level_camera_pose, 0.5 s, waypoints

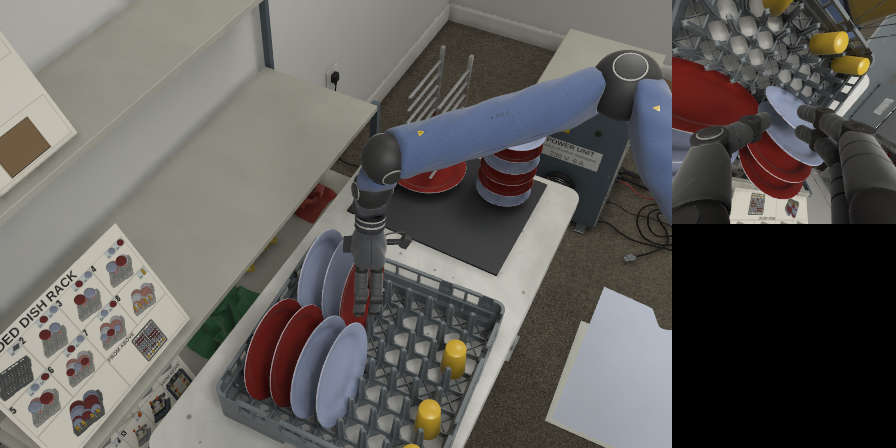R 48 1209 852, -5 96 -29, 6 -29 -96, 31, tips 0 -28 177, 15 26 178, -15 26 179. Base. Camera 2219, -1 75 66, 100 1 0
R512802463495596471506471404031t500500500i500500500m500500500 B500500500

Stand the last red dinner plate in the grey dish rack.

R528813494472591469458460419031i500501500
